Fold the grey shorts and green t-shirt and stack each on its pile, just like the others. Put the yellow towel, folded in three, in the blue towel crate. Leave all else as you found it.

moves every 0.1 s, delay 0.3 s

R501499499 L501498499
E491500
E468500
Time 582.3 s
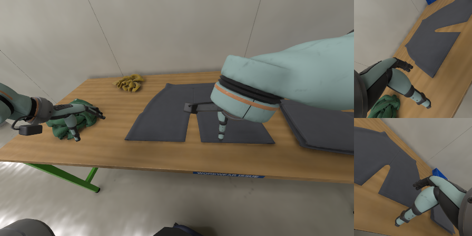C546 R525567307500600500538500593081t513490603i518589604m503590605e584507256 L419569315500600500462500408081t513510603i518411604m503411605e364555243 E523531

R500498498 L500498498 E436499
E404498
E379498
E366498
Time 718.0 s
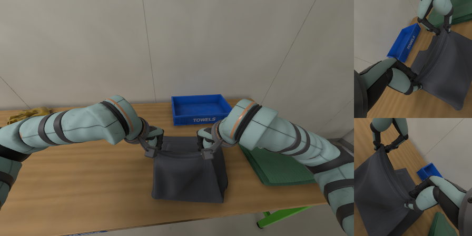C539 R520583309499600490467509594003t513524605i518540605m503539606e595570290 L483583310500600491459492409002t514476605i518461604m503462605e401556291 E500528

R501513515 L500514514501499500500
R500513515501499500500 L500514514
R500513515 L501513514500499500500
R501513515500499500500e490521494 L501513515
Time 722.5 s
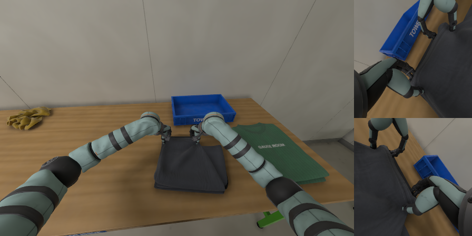C539 R523621354500600496463503593040t514514604i518566605m503565605e579599283 L485621355500600497462497408041t512488604i518434606m504435605e416584291 E500528

R500500502502500500500t499499500i500499500 L500499502502500500500
R500500502 L500499502i500501500
R501500502t498503501 L500499502
R501500502501500500500t499504501 L500499502501500500500t501498500
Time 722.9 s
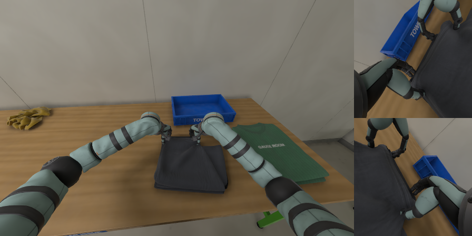C539 R523621356500600498463502593050t513506603i518568605m503568605e579599283 L486621356500600498462498408046t512491604i518432605m504432605e417584291 E500528

Rt499505501
R500501500t498507500 L500499500
Rt498508500
Rt498509500
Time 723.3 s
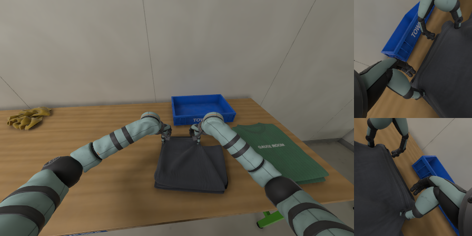C539 R523621357500600500463500593051t513504604i518568605m503567605e579599284 L485621358500600500462500408045t512490604i518432605m504432605e417585291 E500528

Rt498510500 L501499500
Rt499511500 Lt500498500
Rt499511500
Rt499511500
hold
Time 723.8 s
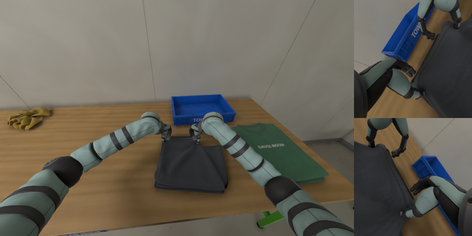C539 R523621358501600500463501593048t512507604i518568605m503567605e579599284 L486621358500600500462500408044t513489604i518432605m504432605e417585292 E500528

Rt499510499
Rt500510499 Lt500499501
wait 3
R500493500 L499491500
R500485500501500501500t500507499 L499483501t500500499
R501479500t500504500 L499478500500499500500
